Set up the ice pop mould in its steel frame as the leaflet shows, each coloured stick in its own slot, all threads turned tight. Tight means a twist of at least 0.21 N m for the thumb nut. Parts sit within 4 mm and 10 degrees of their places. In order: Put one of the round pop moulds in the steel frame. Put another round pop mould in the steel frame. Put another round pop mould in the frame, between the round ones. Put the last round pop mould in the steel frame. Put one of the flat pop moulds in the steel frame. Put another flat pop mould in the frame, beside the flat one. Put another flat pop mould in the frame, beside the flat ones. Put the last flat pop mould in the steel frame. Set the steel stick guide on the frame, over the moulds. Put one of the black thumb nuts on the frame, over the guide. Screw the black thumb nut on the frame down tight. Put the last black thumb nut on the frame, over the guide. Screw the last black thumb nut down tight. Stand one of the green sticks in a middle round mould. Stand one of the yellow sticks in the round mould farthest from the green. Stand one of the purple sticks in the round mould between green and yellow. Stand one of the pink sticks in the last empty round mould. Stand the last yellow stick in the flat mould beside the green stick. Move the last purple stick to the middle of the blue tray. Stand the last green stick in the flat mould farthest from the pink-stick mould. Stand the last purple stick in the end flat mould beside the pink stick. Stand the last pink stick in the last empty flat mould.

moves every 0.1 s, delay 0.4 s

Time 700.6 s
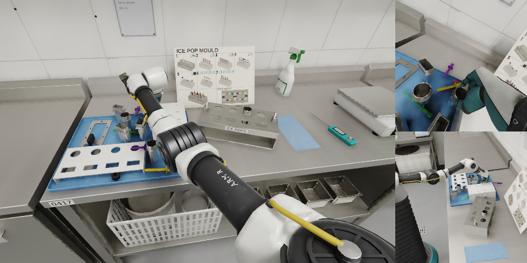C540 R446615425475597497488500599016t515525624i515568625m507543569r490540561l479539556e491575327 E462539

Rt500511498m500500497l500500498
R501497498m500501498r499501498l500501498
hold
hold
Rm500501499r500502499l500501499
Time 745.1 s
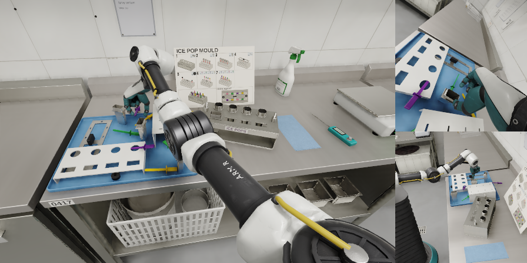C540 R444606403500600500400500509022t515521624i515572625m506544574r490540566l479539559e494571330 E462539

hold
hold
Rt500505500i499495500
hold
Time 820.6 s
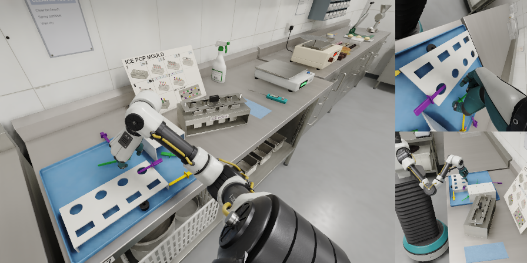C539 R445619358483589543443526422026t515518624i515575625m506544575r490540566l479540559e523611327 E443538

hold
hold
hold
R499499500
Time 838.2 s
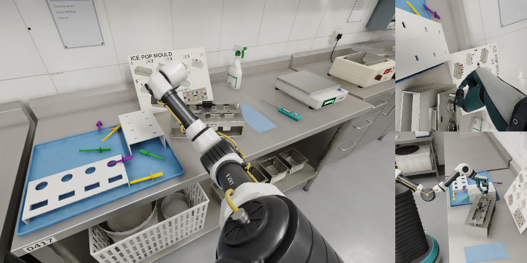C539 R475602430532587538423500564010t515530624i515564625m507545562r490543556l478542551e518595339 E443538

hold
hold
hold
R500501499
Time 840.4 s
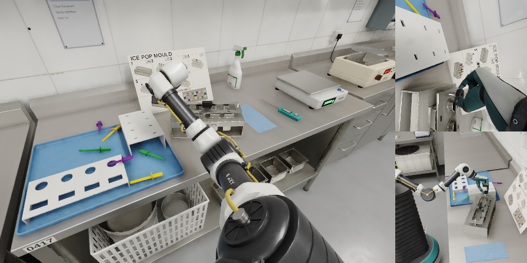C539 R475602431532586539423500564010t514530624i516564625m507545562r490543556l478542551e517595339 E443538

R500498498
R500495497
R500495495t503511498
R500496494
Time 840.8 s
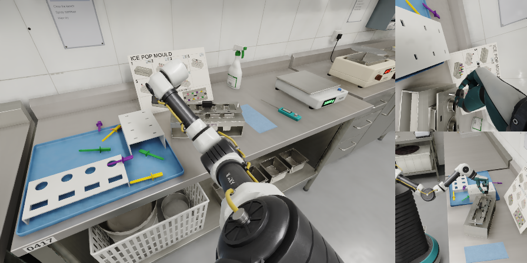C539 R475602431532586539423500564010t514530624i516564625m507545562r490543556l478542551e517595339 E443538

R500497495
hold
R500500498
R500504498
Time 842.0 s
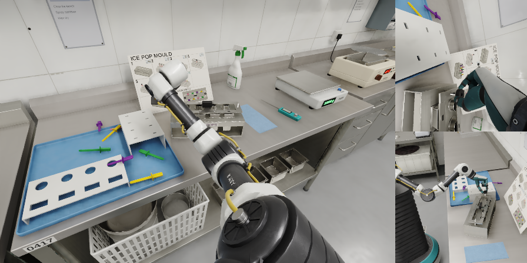C539 R475602429532586539423500564010t515530625i516564625m507545562r490543556l478542551e518596338 E443538

R500496500
R500496501
R500496502
hold
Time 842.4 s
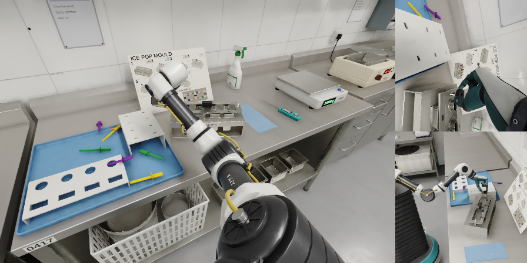C539 R475602429532586539423500564010t515530625i516564625m507545562r490543556l478542551e518596338 E443538

R500497499
R500501498
R500504499
hold
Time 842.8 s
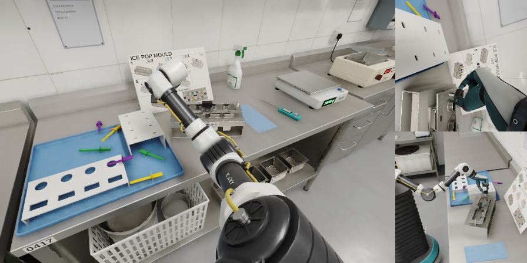C539 R475601430532587538423500564010t516530625i516564625m507545562r490543556l478542551e517595338 E443538

hold
hold
hold
hold
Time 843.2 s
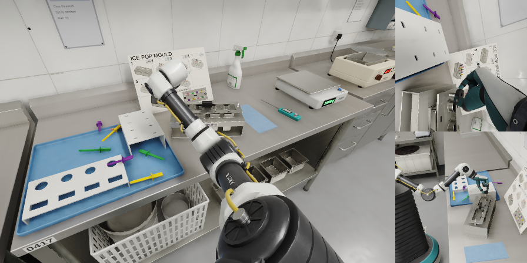C539 R475602431532586539423500564010t515530625i516564625m507545562r490543556l478542551e517595339 E443538

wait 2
R501499499
R501496498
R502496497
R502496496
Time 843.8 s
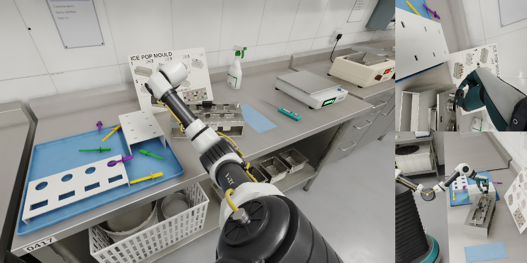C539 R475602431532586539423500564010t515530625i516564625m507545562r490543556l478542551e517595339 E443538

R502496495
R501497496
R501501498
R500504499
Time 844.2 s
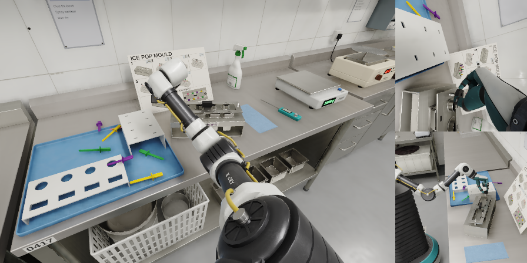C539 R475601430532587538423500564010t516530625i516564625m507545562r490543556l478542551e518595338 E443538

hold
hold
hold
hold
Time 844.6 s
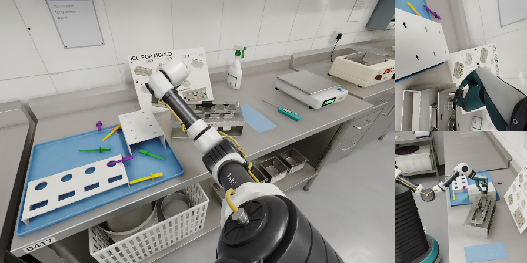C539 R476602429532587538423500564010t516530625i516564625m507545562r490543556l478542551e519595338 E443538

hold
hold
hold
R501498501
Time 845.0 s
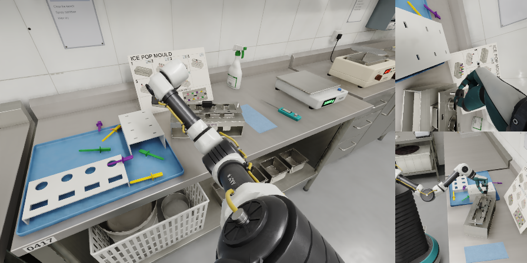C539 R475602430532586539423500564010t515530625i516564625m507545562r490543556l478542551e519595339 E443538

R501496502
R500496501
R500497499
R500500498
R501502498
R501502498
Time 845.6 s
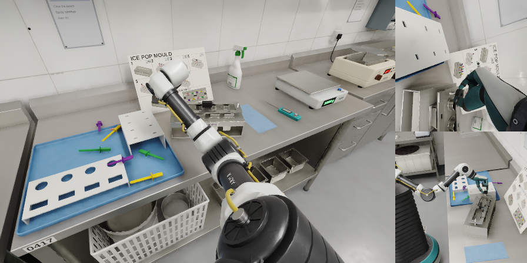C539 R476601430532587538423500564010t516530625i516564625m507545562r490543556l478542551e518595339 E443538

hold
hold
hold
hold
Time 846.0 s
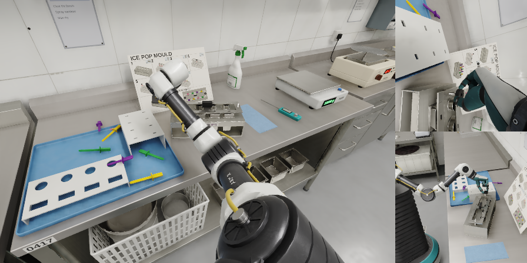C539 R476602430532586539423500564010t515530625i516564625m507545562r490543556l478542551e518595339 E443538

hold
hold
R500499499
R500496499
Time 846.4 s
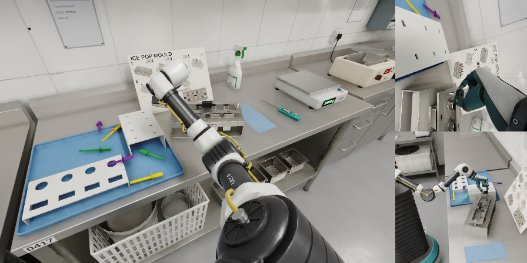C539 R476602430532586539423500564010t515530625i516564625m507545562r490543556l478542551e518595339 E443538

R499496497
R497496496t501512496
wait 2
R501501498
R501504498
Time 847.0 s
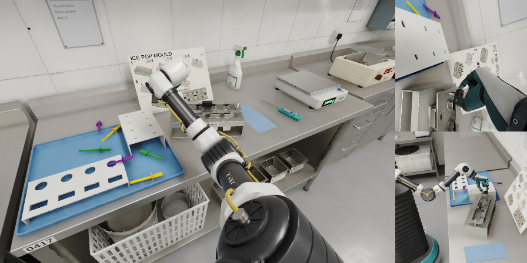C539 R475601430532587538423500564010t516530625i516564625m507545562r490543556l478542551e517595338 E443538

hold
hold
hold
hold
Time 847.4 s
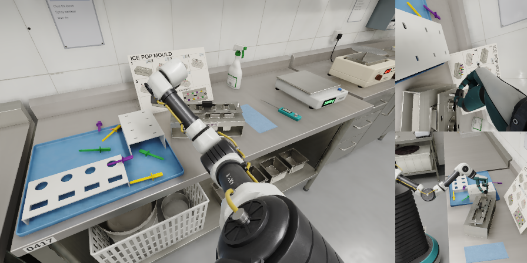C539 R475602430532587539423500564009t515530624i516564625m507545562r490543556l478542551e518595338 E443538

hold
hold
hold
R501498500
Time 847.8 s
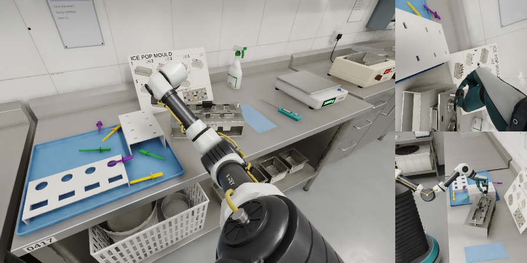C539 R475602430532586539423500564009t515531624i516564625m507545562r490543556l478542551e518596338 E443538

R502495501
hold
hold
R500500498
R500503498
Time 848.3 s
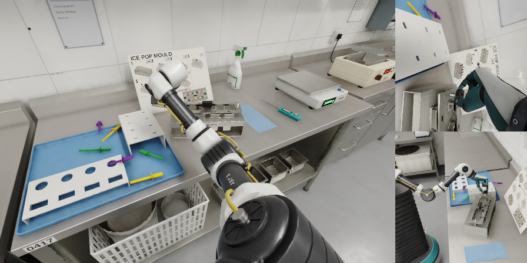C539 R475602430532587538423500564009t515530624i516564625m507545562r490543556l478542551e517595339 E443538

hold
hold
hold
R501501499
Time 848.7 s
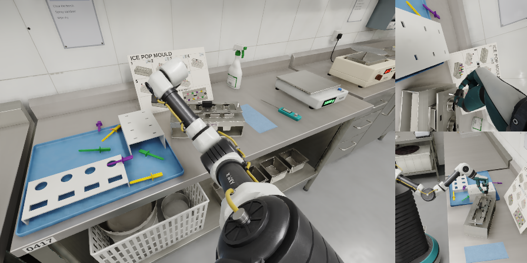C539 R475602430532587538423500564009t515530624i516564625m507545562r490543556l478542551e518595338 E443538

hold
hold
Rt503511497i501489497
hold
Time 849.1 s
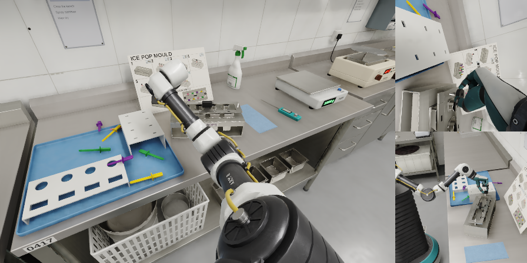C539 R475602430532586539423500564009t514531624i516564625m507545562r490543556l478542551e518595339 E443538

hold
R500498497
R500495496
hold
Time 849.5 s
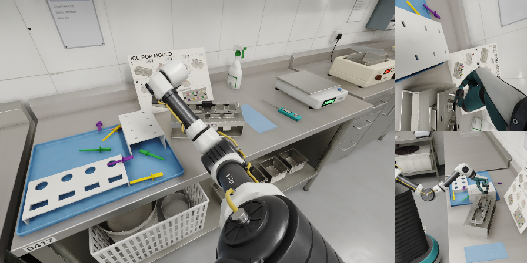C539 R475602430532586539423500564009t515531624i515564625m507545562r490543556l478542551e518595339 E443538

hold
R500500498
R500502498
R500502498
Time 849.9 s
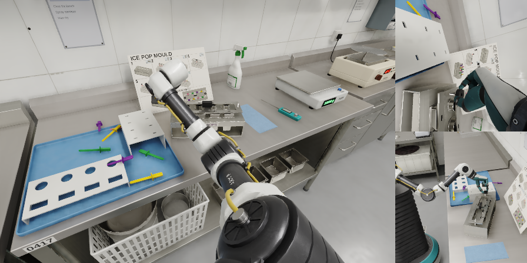C539 R475601430532587538423500564010t516530624i515564625m507545562r490543556l478542551e518595338 E443538

hold
hold
hold
hold
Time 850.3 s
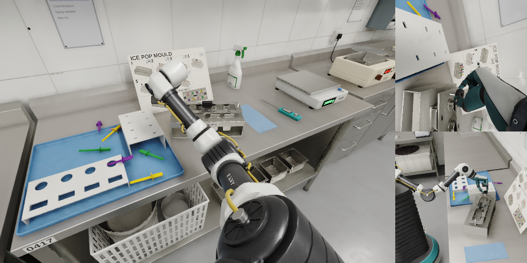C539 R475602430532586539423500564010t516530624i515564625m507545562r490543556l478542551e518595338 E443538

hold
hold
R500498499
R499495500
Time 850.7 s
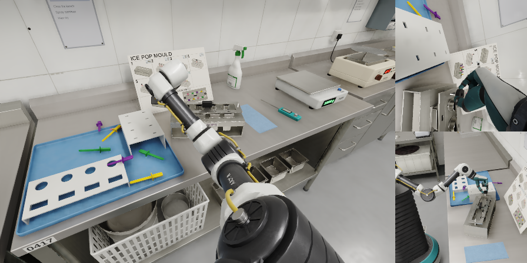C539 R475602430532586539423500564009t516530624i515564625m507545562r490543556l478542551e518595338 E443538

hold
Rt500511497
R500500498
R501503498
R501503498
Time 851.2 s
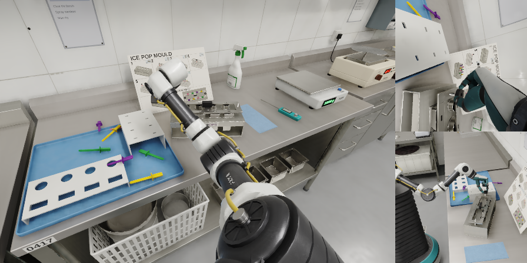C539 R475601430532587538423500564010t516530624i515564625m507545562r490543556l478542551e517595338 E443538

hold
hold
hold
hold
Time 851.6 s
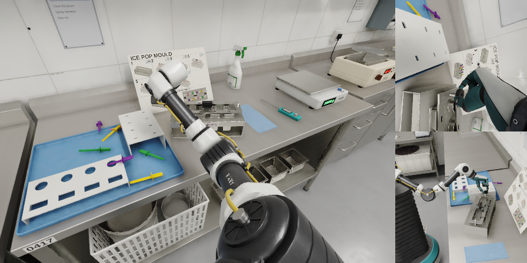C539 R475602430532586539423500564009t515531624i515565625m507545562r490543556l478542551e517595338 E443538

hold
hold
R500496499
R500492499
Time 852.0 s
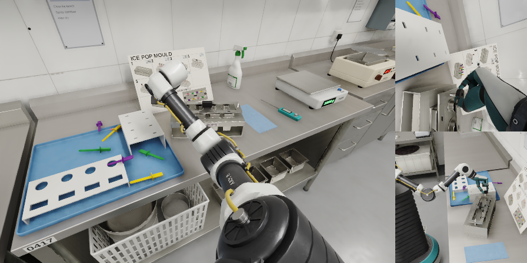C539 R475602430532586539423500564009t514531624i515565625m507545562r490543556l478542551e517595339 E443538

R500492499
hold
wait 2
R501498498
hold
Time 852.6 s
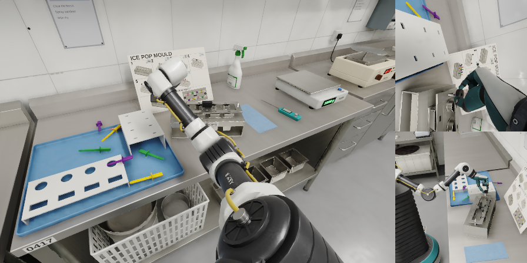C539 R475600430532587538423500564010t515530624i515565625m507545562r490543556l478542551e517595339 E443538

hold
hold
R501499496
R501499493
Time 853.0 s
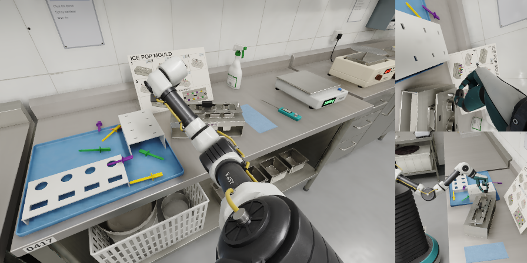C539 R475600430532587538423500564010t515530624i515565625m507545562r490543556l478542551e517595339 E443538

R501499494
hold
hold
hold
hold
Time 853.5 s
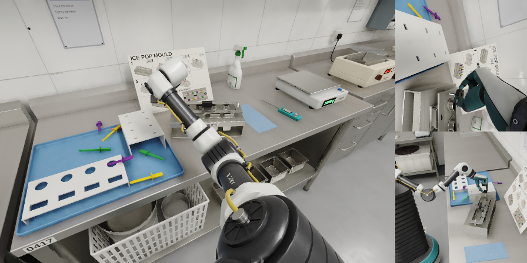C539 R475601428532587538423500564010t515530624i515565625m507545562r490543556l478542551e518595338 E443538

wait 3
R500500498
R500502498
R500503498
R500502499
hold
hold
